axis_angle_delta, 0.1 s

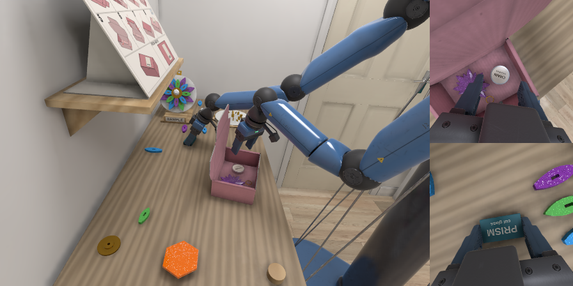R 721 -274 20, 44 -3 -90, -8 -100 0, 69. L 474 -114 117, 21 -19 -96, -68 -74 0, 62. Base. Camera 466 616 576, 13 -84 -53, -98 -20 7

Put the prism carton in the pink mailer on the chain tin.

right position: 0.0 0.0 0.2; rotation: 0.64 0.75 -0.17 0.1; gripper: 6.7
left position: 0.0 0.0 0.0
base: 0.0 0.0 0.0
